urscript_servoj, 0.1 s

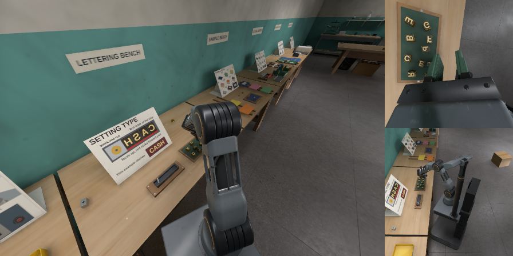R joints 9 24 110 -55 47 73, 499 -184 171, 10 -61 -78, -70 -60 38, 29. Torso joints 516. Base. Camera 16 131 732, 68 -31 -66, -42 -91 0
servoj([0.1611, 0.4271, 1.9248, -0.9527, 0.8122, 1.2816])
rq_move(176)
set_torso([0.516])
set_base([0.000, 0.000, 0.0000])

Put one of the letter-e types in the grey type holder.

servoj([0.1472, 0.4558, 1.9218, -0.9170, 0.7747, 1.4359])
set_base([0.000, 0.000, 0.0004])
